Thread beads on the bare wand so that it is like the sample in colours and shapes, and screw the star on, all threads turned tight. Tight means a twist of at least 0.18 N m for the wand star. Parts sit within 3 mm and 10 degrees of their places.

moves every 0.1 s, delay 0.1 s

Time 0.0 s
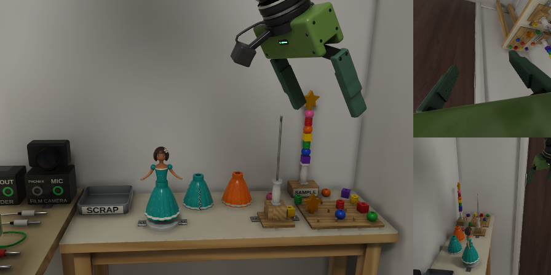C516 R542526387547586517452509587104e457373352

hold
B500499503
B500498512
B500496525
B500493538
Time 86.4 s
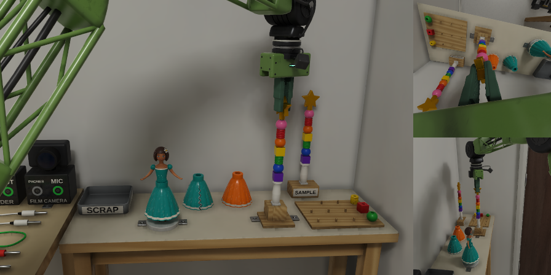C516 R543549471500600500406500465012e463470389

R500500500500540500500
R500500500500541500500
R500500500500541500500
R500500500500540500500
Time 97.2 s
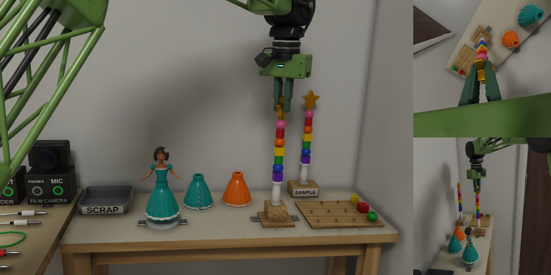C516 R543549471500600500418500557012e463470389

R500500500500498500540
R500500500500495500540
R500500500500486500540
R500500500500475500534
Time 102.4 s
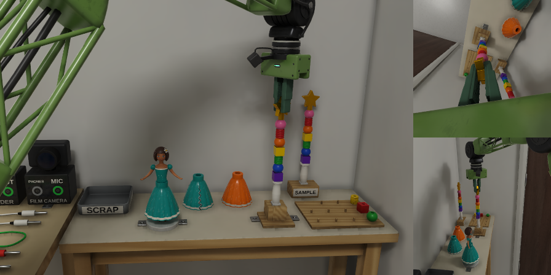C516 R543549471500600500443500582012e463470389

R500500500500537500500
R500500500500540500500
R500500500500541500500
R500500500500541500500
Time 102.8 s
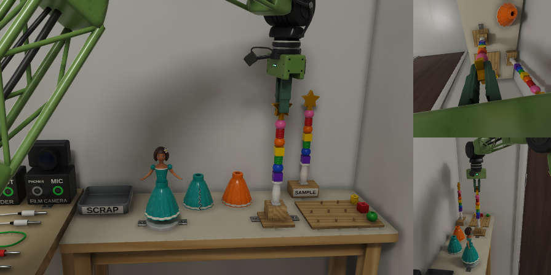C516 R543549471500600500494500600012e463470389

R500500500500541500500
R500500500500541500500
R500500500500541500500
R500500500500540500500
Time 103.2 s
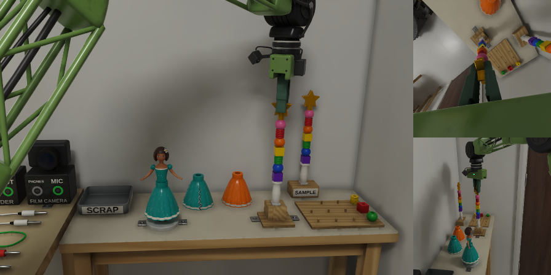C516 R543549471500600500546500589012e463470389

R500500500500540500500
R500500500500541500500
R500500500500541500500
R500500500500541500500
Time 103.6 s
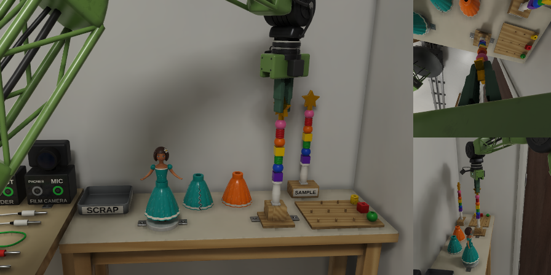C516 R543549471500600500592500540012e463470389

R500500500500541500500
R500500500500540500500
R500500500500540500500
R500500500500541500500
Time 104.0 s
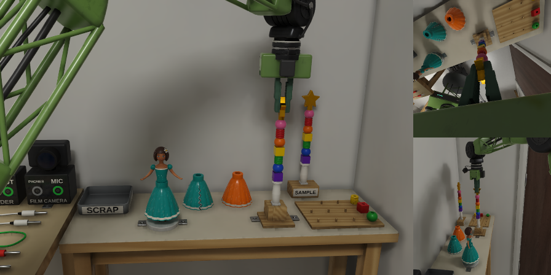C516 R543549471500600500598500481012e463470389

R500500500500541500500
R500500500500541500500
R500500500500541500500
R500500500500540500500
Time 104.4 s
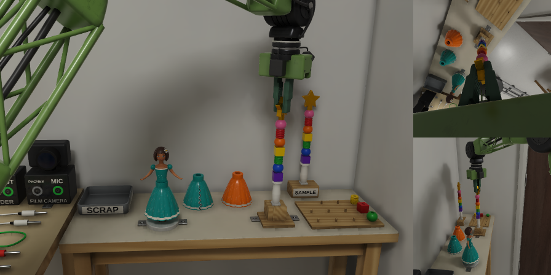C516 R543549471500600500569500428012e463470389

R500500500500540500500
R500500500500541500500
R500500500500541500500
R500500500500541500500
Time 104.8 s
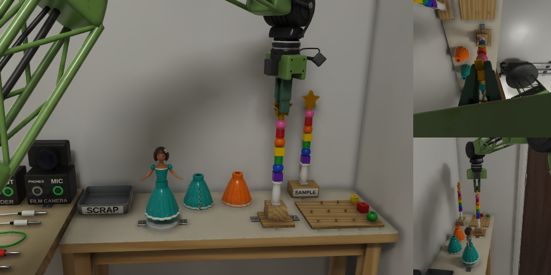C516 R543549471500600500515500401012e463470389

R500500500500541500500
R500500500500540500500
R500500500500540500500
R500500500500541500500
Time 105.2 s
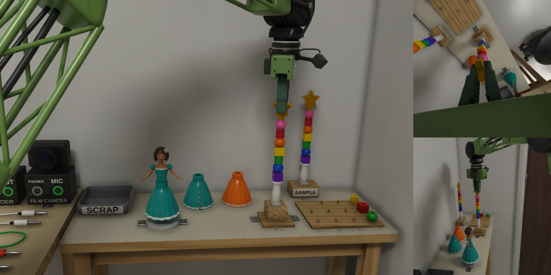C516 R543549471500600500456500410012e463470389

R500500500500541500500
R500500500500541500500
R500500500500541500500
R500500500500540500500
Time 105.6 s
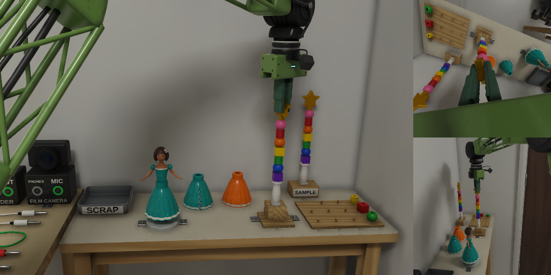C516 R543550471500600500412500452012e463470389

R500500500500540500500
R500500500500541500500
R500500500500541500500
R500500500500541500500
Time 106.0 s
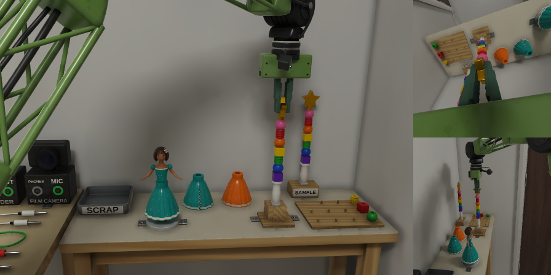C516 R543550471500600500401500510012e463470389

R500500500500540500500
R500500500500530500500
R500500500500514500500
hold
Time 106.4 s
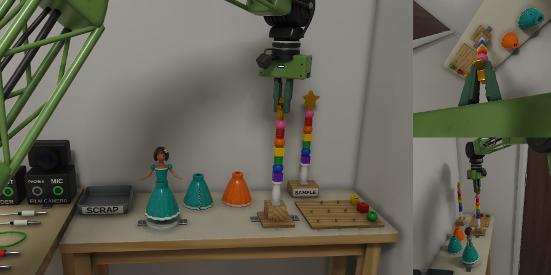C516 R543550471500600500417500556012e463470389

hold
R500500500500498500540
R500500500500495500540
R500500500500485500540
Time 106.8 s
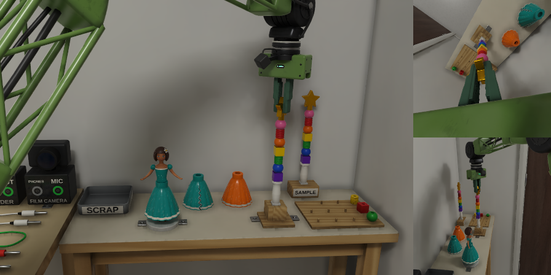C516 R543550471500600500417500555016e463470389

R500500500500475500539
R500500500500467500500
R500500500500461500500
R500500500500458500500
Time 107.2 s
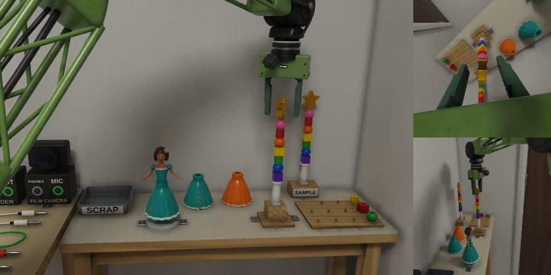C516 R543550471500600500402500518060e463470389

R500500500500458500500
R500500500500459500500
R500500500500459500500
R500500500500458500500
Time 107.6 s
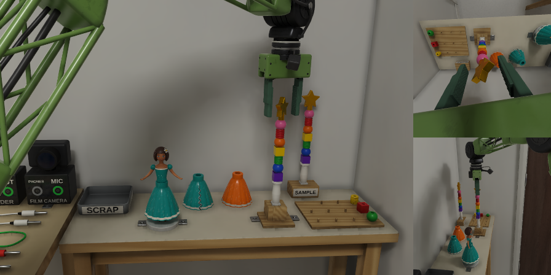C516 R543550471500600500410500457060e463470389

R500500500500458500500
R500500500500458501500
R500500500500458501500
R500501500500459500500
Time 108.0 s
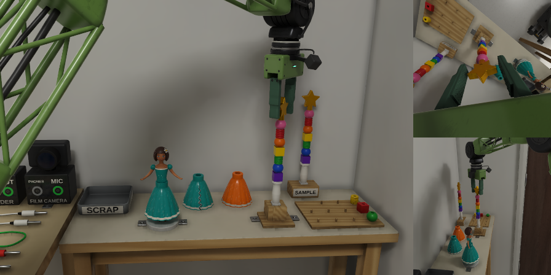C516 R543550471500600500452500412060e463470389

R499500500500459500500
R500500500500458500500
R501500500500458500500
R500500500500458500500
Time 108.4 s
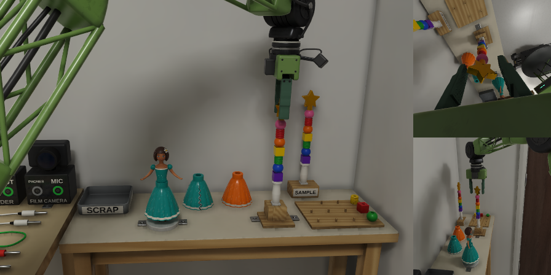C516 R543550471500600500513500401060e463470389

R500500500500458500500
R500500500500459500500
R500500500500459500500
R500500500500458500500
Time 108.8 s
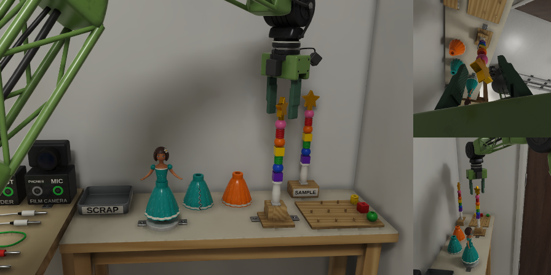C516 R543550471500600500568500427060e463470389

R500500500500458500500
R500500500500458500500
R500500500500459500500
R500500500500459500500
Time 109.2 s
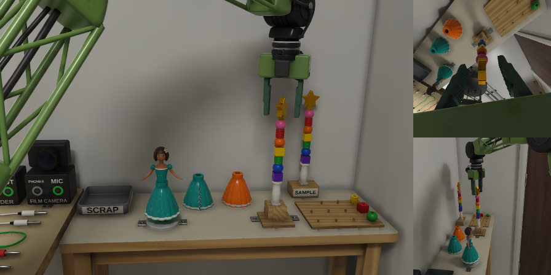C516 R543550471500600500598500481060e463470389

R500500500500458500500
R500500500500458500500
R500500500500458500500
R500500500500458500500
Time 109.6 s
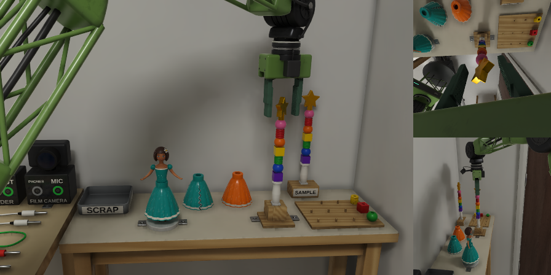C516 R543550471500600500594500535060e463470389

R500500500500459500500
R500500500500459500500
R500500500500458500500
R500500500500458500500
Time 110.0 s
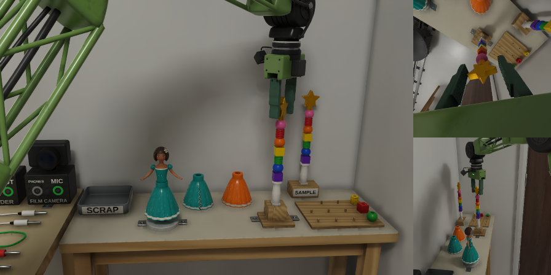C516 R543550471500600500549500587060e463470389

R500500500500458500500
R500500500500459500500
R500500500500459500476
R500500500500458500500
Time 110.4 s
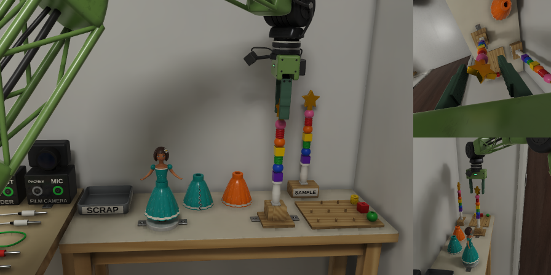C516 R543550471500600500489500599060e463470389

R500500500500458500500
R500500500500469500500
R500500500500486500500
hold
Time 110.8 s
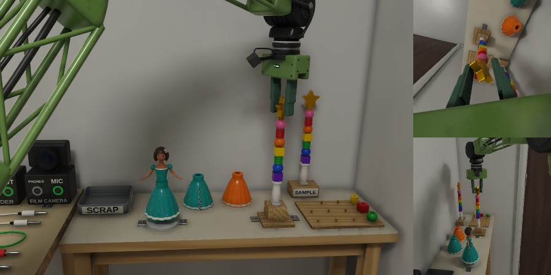C516 R543550471500600500442500581036e463470389

R500500500500500500464
hold
hold
hold
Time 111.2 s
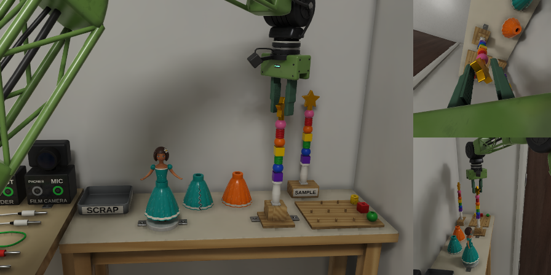C516 R543550471500600500441500581022e463470389

hold
hold
hold
R500500500500511500500
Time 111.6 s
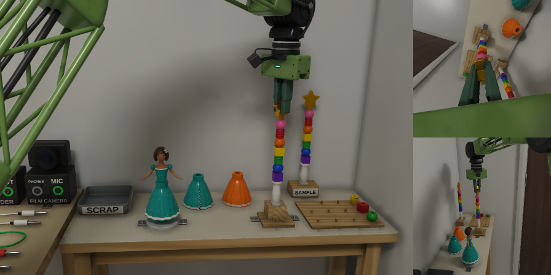C516 R543550471500600500441500581012e463470389

R500500500500528500500
R500500500500538500500
R500500500500541500500
R500500500500542500500
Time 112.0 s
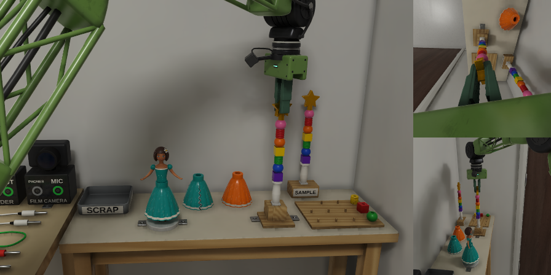C516 R543550471500600500479500598012e463470389

R500500500500542500500
R500500500500542500500
R500500500500542500500
R500500500500541500500
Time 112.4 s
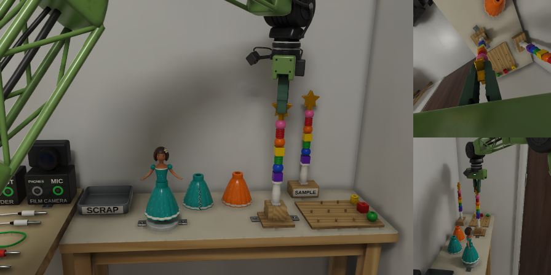C516 R543550471500600500541500591012e463470389

R500500500500541500500
R500500500500542500500
R500500500500542500500
R500500500500542500500
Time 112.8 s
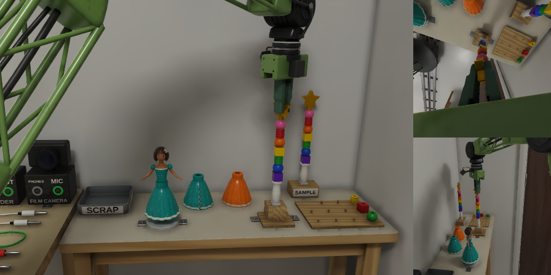C516 R543550471500600500586500550012e463470389

R500500500500541500500
R500500500500541500500
R500500500500542500500
R500500500500542500500
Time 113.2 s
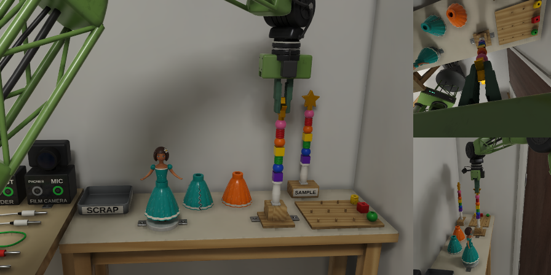C516 R543550471500600500600500491012e463470389

R500500500500542500500
R500500500500542500500
R500500500500541500500
R500500500500541500500
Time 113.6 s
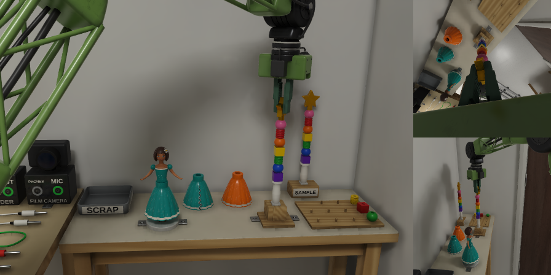C516 R543550471500600500575500434012e463470389

R500500500500542500500
R500500500500543500500
R500500500500542500500
R500500500500532500500
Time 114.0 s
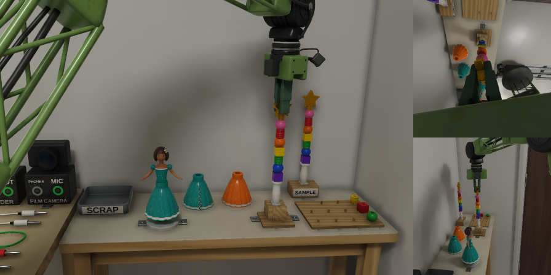C516 R543550471500600500523500403012e463470389

hold
R500500500500505500500
hold
hold
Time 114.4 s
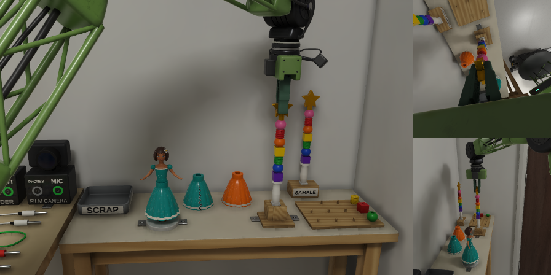C516 R543550471500600500503500400012e463470389

R500500500500504500500
R500500500500517500500
R500500500500530500500
R500500500500524500500
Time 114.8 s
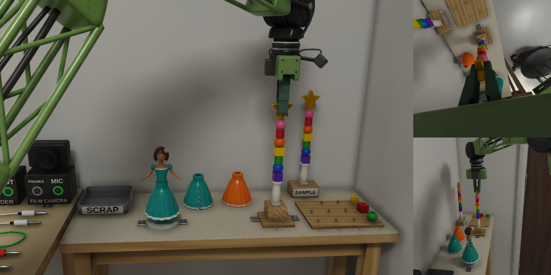C516 R543550471500600500488500401012e463470389

hold
hold
hold
R500500500500502500540
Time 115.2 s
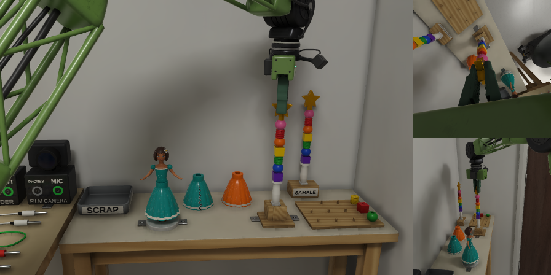C516 R543550471500600500475500403012e463470389

R500500500500502500540
R500500500500502500540
R500502500500501500538
hold
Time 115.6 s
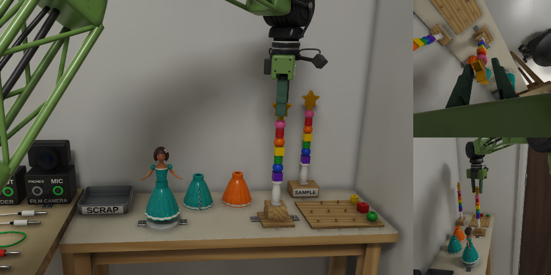C516 R543550471500600500473500404051e463470389

hold
hold
hold
R500489500
